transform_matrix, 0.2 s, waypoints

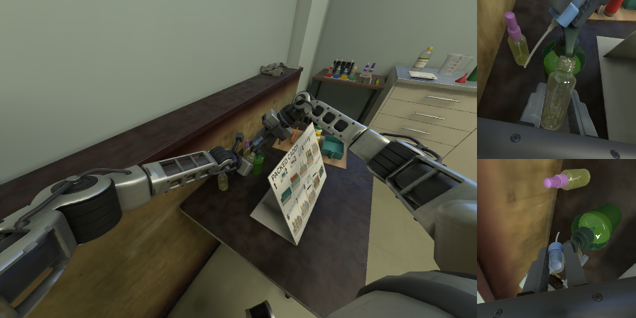R 582 -266 170, 28 60 -75, -30 -69 -66, 20. L 550 -216 91, 43 -62 -65, -86 -50 -9, 29. Base. Head -19 41. Camera 118 -27 528, 71 -25 -66, -33 -95 0
right matrix: 0.912 -0.302 0.277 0.582 -0.409 -0.688 0.599 -0.266 0.010 -0.660 -0.752 0.170; gripper: 0.020
left matrix: 0.272 -0.860 0.432 0.550 -0.600 -0.503 -0.622 -0.216 0.752 -0.090 -0.653 0.091; gripper: 0.029
base: 0.000 0.000 0.000
head: -0.332 0.720

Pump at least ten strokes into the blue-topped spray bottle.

right matrix: 0.913 -0.311 0.265 0.582 -0.408 -0.696 0.590 -0.265 0.001 -0.647 -0.762 0.183; gripper: 0.000
left matrix: 0.274 -0.860 0.431 0.550 -0.601 -0.502 -0.622 -0.218 0.751 -0.088 -0.654 0.090; gripper: 0.000
